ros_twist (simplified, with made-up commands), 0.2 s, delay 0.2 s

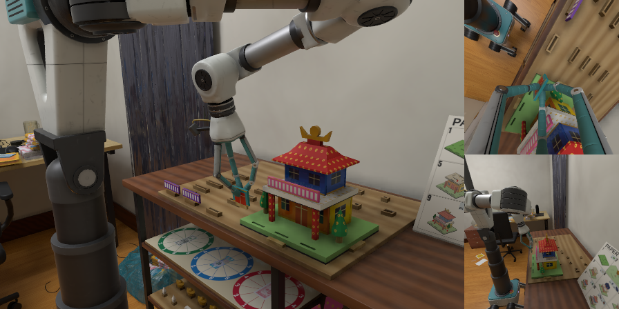R 361 -86 107, 23 0 -97, 97 0 23, 2, tips 0 -10 199, 5 4 199, -4 4 199. Base. Camera -213 -733 432, 63 74 -26, 75 -65 -4

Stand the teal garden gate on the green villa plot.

twist: {linear: {x: 0.004, y: -0.178, z: -0.003}, angular: {x: 0.00, y: 0.01, z: -0.02}}
gripper: {position: 0.000}
thumb: {thumb_x: 0.000, thumb_y: 0.000, thumb_z: 0.000}
index: {index_x: 0.000, index_y: 0.000, index_z: 0.000}
middle: {middle_x: 0.000, middle_y: 0.000, middle_z: 0.000}
cmd_vel: {linear: {x: 0.000, y: 0.000}, angular: {z: 0.00}}
